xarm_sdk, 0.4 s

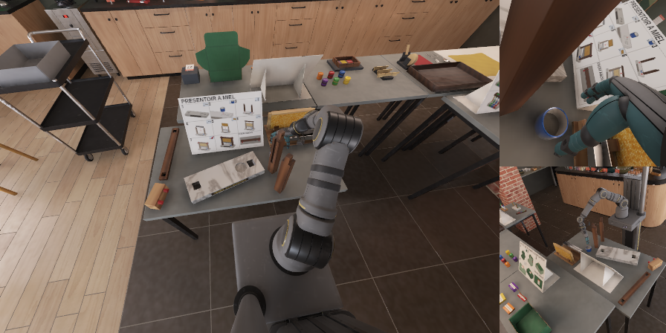R 541 -90 120, 0 0 -100, 58 81 0, 76, tips 13 -5 105, 18 84 106, 3 84 105. Base. Camera 9 148 771, 54 -8 -84, -15 -99 0
arm.set_servo_cartesian([540.6, -90.3, 120.1, -180.0, -0.3, 144.4])
arm.set_gripper_position(799)
arm.move_thumb(12.7, -4.5, 104.5)
arm.move_index(17.8, 83.6, 105.7)
arm.move_middle(3.4, 84.0, 105.2)
base.move(0.0, 0.0, 0.0)

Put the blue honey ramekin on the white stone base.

arm.set_servo_cartesian([550.1, -75.9, 76.7, -180.2, 0.2, 149.4])
arm.set_gripper_position(797)
arm.move_thumb(12.8, -4.8, 104.5)
arm.move_index(17.7, 83.6, 105.7)
arm.move_middle(3.4, 83.3, 105.2)
base.move(-0.1, -0.1, 0.0)
